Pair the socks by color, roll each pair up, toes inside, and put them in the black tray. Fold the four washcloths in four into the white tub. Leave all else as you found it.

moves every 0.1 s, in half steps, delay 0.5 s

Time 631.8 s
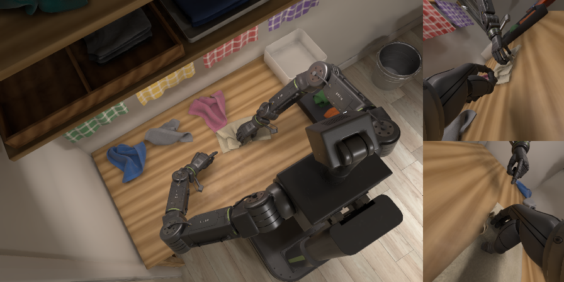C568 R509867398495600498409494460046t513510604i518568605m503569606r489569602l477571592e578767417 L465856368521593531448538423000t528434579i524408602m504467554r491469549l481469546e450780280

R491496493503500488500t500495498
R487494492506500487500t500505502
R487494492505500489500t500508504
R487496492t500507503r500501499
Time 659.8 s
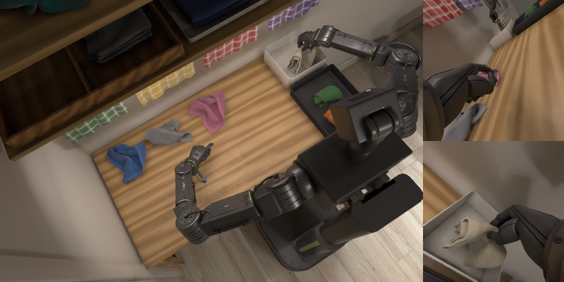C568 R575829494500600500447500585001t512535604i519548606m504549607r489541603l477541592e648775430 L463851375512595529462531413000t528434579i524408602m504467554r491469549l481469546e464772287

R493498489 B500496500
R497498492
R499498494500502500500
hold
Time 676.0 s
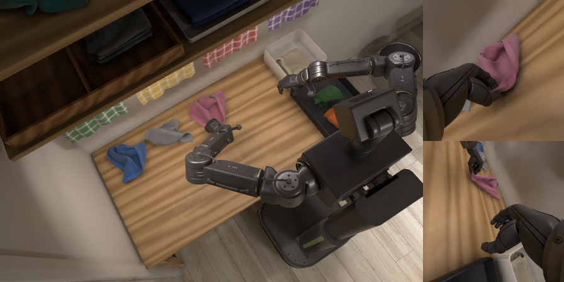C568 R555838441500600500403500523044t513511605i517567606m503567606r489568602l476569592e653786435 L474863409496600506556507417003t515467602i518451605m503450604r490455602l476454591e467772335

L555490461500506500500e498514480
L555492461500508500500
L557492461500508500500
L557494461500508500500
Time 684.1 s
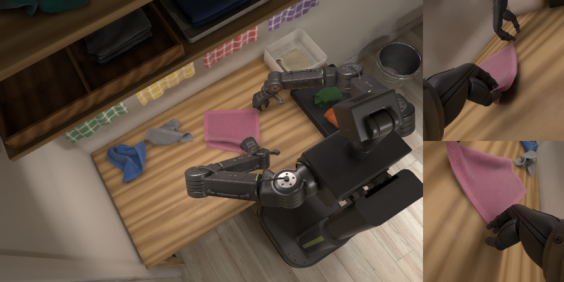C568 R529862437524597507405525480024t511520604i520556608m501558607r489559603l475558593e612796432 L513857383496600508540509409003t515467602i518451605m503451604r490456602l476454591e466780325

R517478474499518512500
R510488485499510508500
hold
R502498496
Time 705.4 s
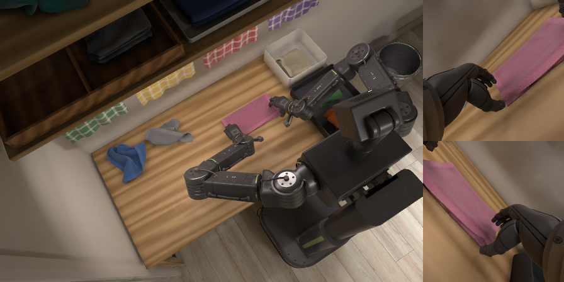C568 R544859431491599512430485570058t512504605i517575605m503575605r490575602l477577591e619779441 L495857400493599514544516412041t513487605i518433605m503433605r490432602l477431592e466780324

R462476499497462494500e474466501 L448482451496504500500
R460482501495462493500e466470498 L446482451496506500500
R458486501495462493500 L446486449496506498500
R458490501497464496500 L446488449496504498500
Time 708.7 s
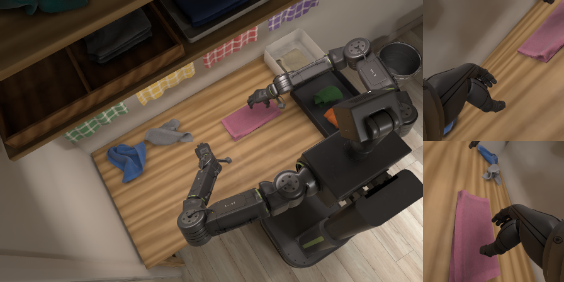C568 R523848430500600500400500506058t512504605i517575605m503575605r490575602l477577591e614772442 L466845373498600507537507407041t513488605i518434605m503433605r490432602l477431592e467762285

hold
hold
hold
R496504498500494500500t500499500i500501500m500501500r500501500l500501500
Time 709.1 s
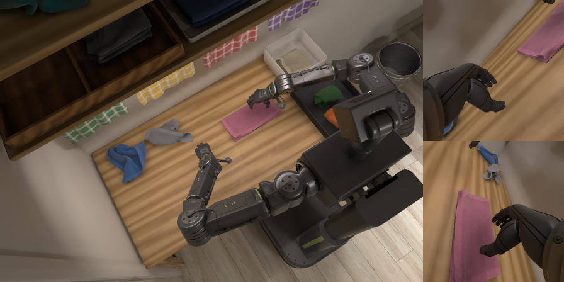C568 R524848430501600500400501506058t512504605i517575605m503575605r490575602l477577591e620789437 L466845373498600507537507407041t513488605i518434605m503433605r490432602l477431592e467762285

R489508495500486500500
R481516492500476500500
R477520491500470502500
R477524491500466502500
R477526493500466502500
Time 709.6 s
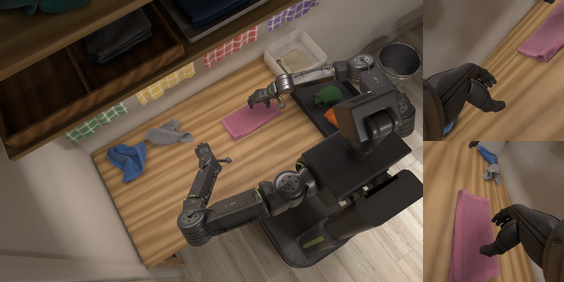C568 R524848431500600500400500506058t512504605i517575605m503575605r490575602l477577591e620790437 L466845373498600507537507407041t513488605i518434605m503433605r490432602l477431592e467762285

R479530493500466500500
R481532492500466500500
R487534492502466500500
R489536495502466502500
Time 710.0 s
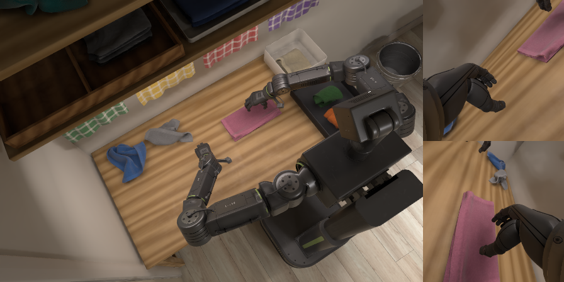C568 R520851429500600500400500491059t512504605i517576605m503576605r490576602l477577591e616790436 L465845373498600507537507407041t513488605i518434605m503433605r490432602l477431592e467762285

R493534495500468502500
R496532498500470502500
R500524498500476500500
R502520498500482500500
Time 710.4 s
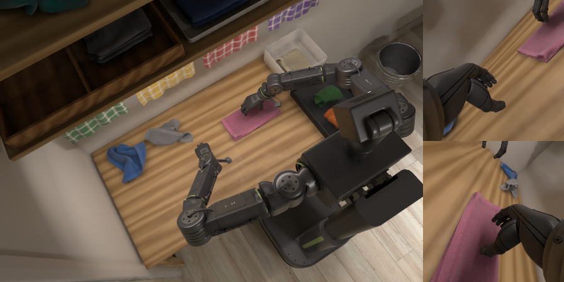C568 R516856428501600500404500471059t512504605i517576605m503576605r490576602l477577591e610791434 L466845373498600507537507407041t513488605i518434605m503433605r490432602l477431592e467762285

R500514498
R502514498502494500500
R502512498
R502512500
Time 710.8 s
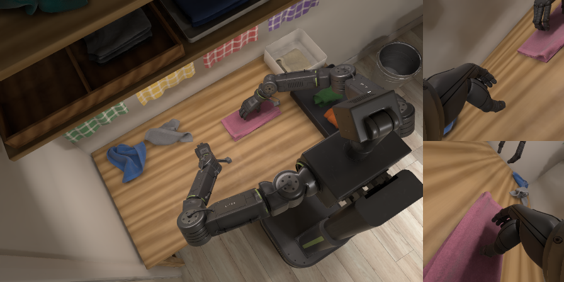C568 R515863427500600500412500453059t512504605i517576605m503576605r490576602l477577591e604795430 L466845373498600507537507407041t513488605i518434605m503433605r490432602l477431592e467762285

R504512500
R504510500
R504508500
Rt500499500
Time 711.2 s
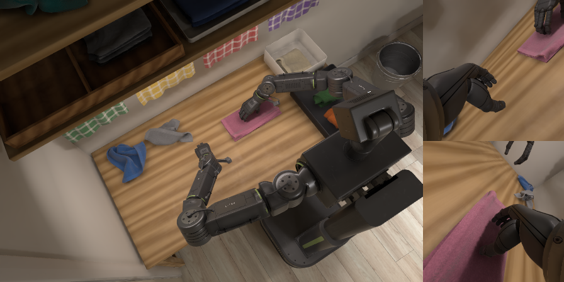C568 R514866427500600500415500447059t512504605i517576605m503576605r490576602l477577591e601797428 L466845373498600507537507407041t513488605i518434605m503433605r490432602l477431592e467762285

hold
hold
Rt500504500i500495500m500495500r500495500l500496501
hold
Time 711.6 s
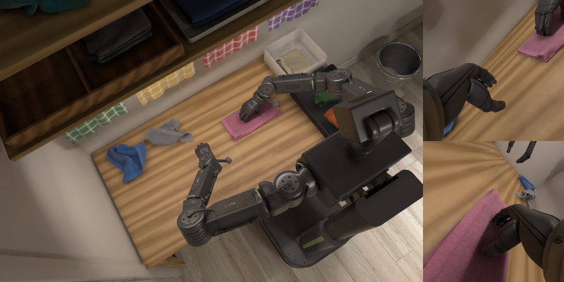C568 R514867427500600500415500447059t512504605i517576605m503576605r490576602l477577591e601798427 L466845372498600507537508407041t513488605i518434605m503433605r490432602l477431592e467762285

hold
Rt500506500i500496500m500499500r500495500l500498499
Rt501520498i500490500m500495500l499499499
Rt502532494i500483498m500491499r500496500l499499498
Rt503534491i500480497m500489499r500495500l499498498
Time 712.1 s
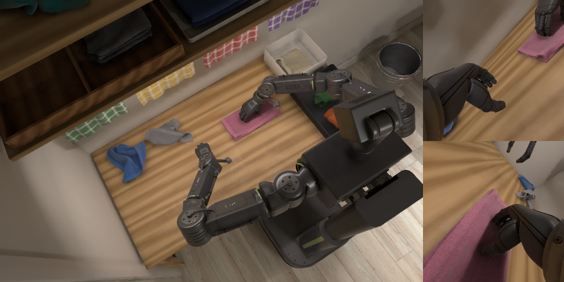C568 R514868427500600500415500447057t512504605i517574605m503574605r490573602l477573592e601798427 L466845372498600507537508407041t513488605i518434605m503433605r490432602l477431592e467762285

Ri500482496m500488498r500491500l500493498
R504502499t501506499i500490499m500491500r500489500l500491499
Rt500498502i500494500r500490500l500491500
Rt499495503i500495500r500493500l500494500
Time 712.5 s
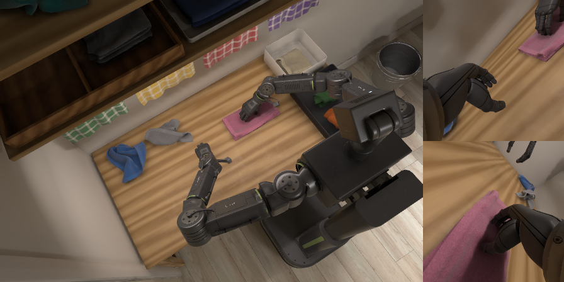C568 R514868427500600500415500447048t512510605i517570605m503571605r490569602l478567594e601798427 L466845372498600507537508407041t513488605i518434605m503433605r490432602l477431592e467762285

Rt499495502m500497501r500494500l500495500
Rt499500500i500495499m500496500l500496500
Rt500501500r500497500
Rt501510497i499491498m500495499r500497500l500498500
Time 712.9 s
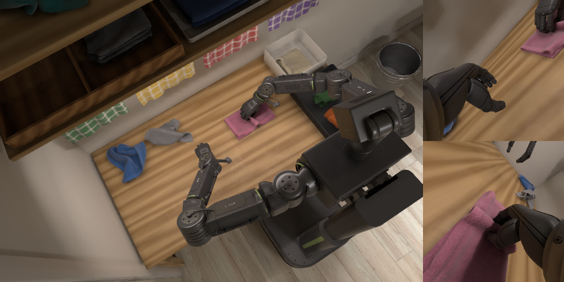C568 R514868427500600500415500447008t514536599i518556604m503558603r490560602l477561592e601798427 L465845373498600507537507407041t513488605i518434605m503433605r490432602l477431592e467762285

Rt502520491i499486495m500493498
Rt502522489i499484494m500492497l500498500
Rt503522488i500484494m501492497r500497499l500498500
Rt503522488i500484494l500498500
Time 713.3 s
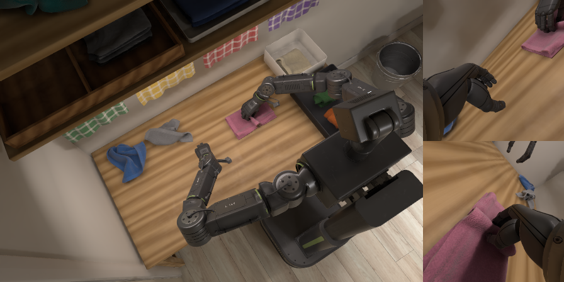C568 R514868427500600500415500447009t514532602i518553604m503554604r490552603l477552592e601798427 L466845372498600507537508407041t513488605i518434605m503433605r490432602l477431592e467762285

Rt503522488i500483494m501492497r500497500l500498500
Rt502523488
Rm500491497r500497500l500498500
Rt502524487i497483493
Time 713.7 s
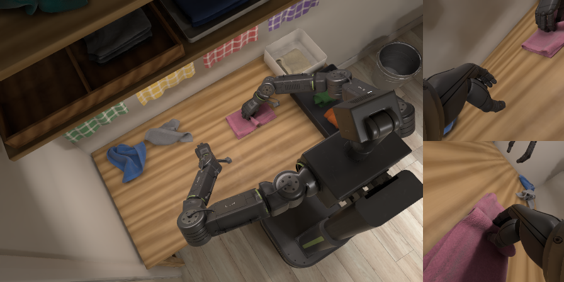C568 R514868427500600500415500447004t514534602i517551604m503551604r489550603l477550592e601798427 L466845373498600507537508407041t513488605i518434605m503433605r490432602l477431592e467762285

Rm500490497r500497499l500498500
Rt502525487
Ri499482493
hold
R504496500t502526486m500490496r500497500l500499500
R506484501l500498500
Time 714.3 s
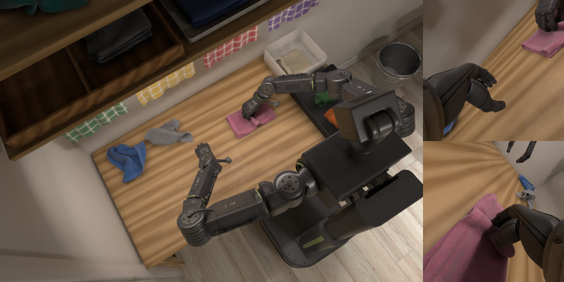C568 R514868427500600500415500447003t514534602i519550605m504550604r489547603l477547592e601798427 L466845372498600507537508407041t513488605i518434605m503433605r490432602l477431592e467762285

R508470501t501527485m500490496
R508462501e510478517
R506458501r500498499e510476517
R506458501t501528485e508476517
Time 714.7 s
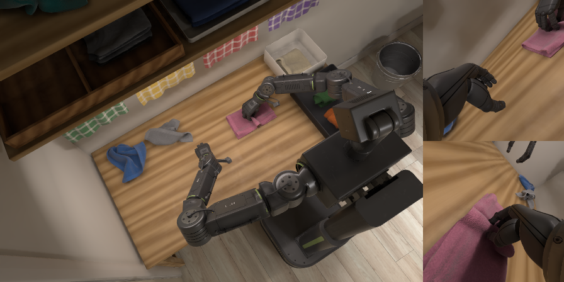C568 R514868427500600500415500447001t516534602i525546605m504549605r489545602l477546592e601798427 L466845373498600507537507407041t513488605i518434605m503433605r490432602l477431592e467762285

R506458501
R506458501m500490496l500499500
R508458503i491484493
R508458501
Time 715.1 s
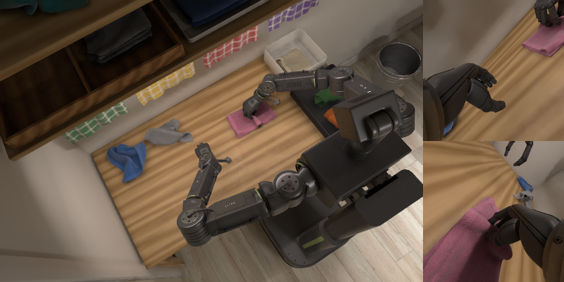C568 R515863428500600501415500447001t516534603i525547605m504548605r489543603l476544592e602796429 L466845373498600507537507407041t513488605i518434605m503433605r490432602l477431592e467762285

R506466501t501528484m500490495r501499500
Rt501529484r501498500l500499500
Ri491484493
R502496498
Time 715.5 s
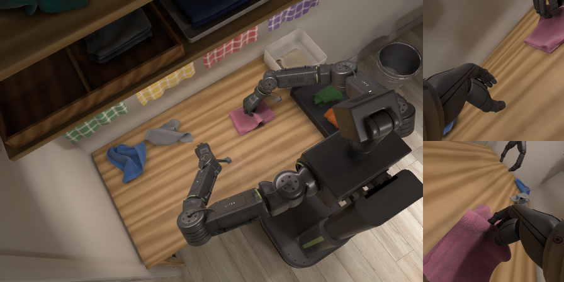C568 R516856428500600501415500447000t516534603i525547605m504547605r489542602l476543592e604792432 L466845373498600507537507407041t513488605i518434605m503433605r490432602l477431592e467762285

Ri493481491
hold
Ri497479490
hold
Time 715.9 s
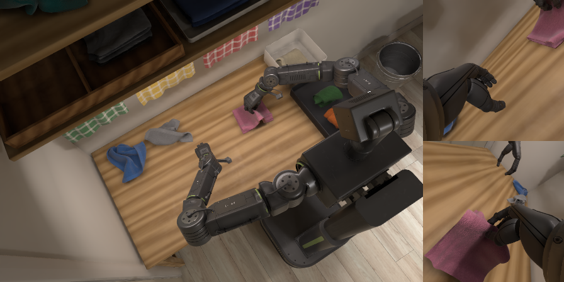C568 R516851429500600501415500447000t516534603i525547605m503546605r490542602l476543592e606790434 L466845373498600507537507407041t513488605i518434605m503433605r490432602l477431592e467762285

hold
hold
R506486501500506500500
R510470503500512500500
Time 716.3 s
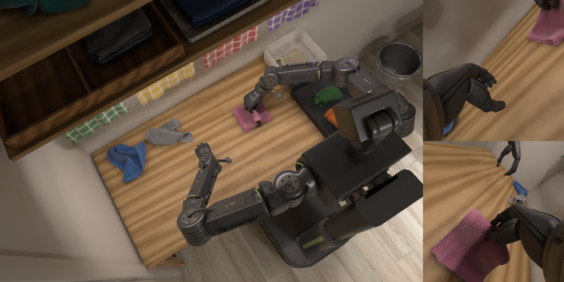C568 R516851428500600500415500447000t514536603i519549606m502546605r490541602l476542592e606789434 L466845373498600507537507407041t513488605i518434605m503433605r490432602l477431592e467762285

R515450508500518500500
R521438511500522500500
R525434513500526500500
R526434515500528500500e537460523
R528440518500530500500e538460521
R530446520500530500500
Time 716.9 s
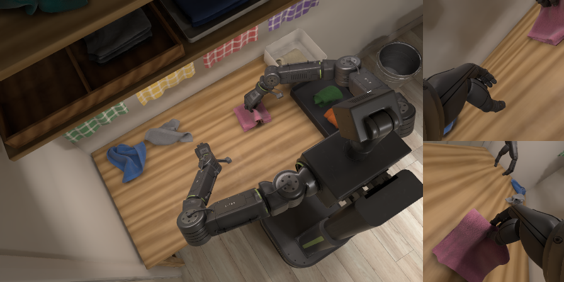C568 R517848429500600500413500451000t514536603i520549606m502546605r490541602l476542592e607789435 L465845373498600507537507407041t513488605i518434605m503433605r490432602l477431592e467762285

R535452525498534500500
R539456527498538500500m502490495
R542456531500540500500
R546458536500540500500
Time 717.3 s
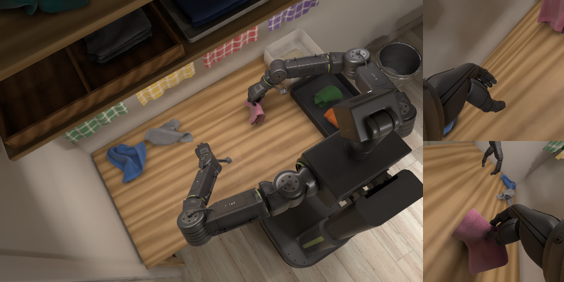C568 R520837432500600501406500465000t513536603i520549606m502546605r490541602l476542592e614783439 L466845373498600507537507407041t513488605i518434605m503433605r490432602l477431592e467762285

R547460540500540500500
R549462544500540500500
R551466547500540500500
R553470547500540500500
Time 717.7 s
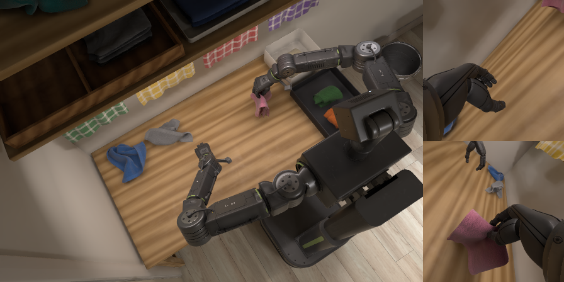C568 R526828436500600500401500485000t513536603i520549606m502547605r490541602l476542592e622777442 L466845373498600507537507407041t513488605i518434605m503433605r490432602l477431592e467762285

R553474547500540500500m502489495
R552476549500540500500e541484497
R550480549500540500500e539482497
R551484547500538500500
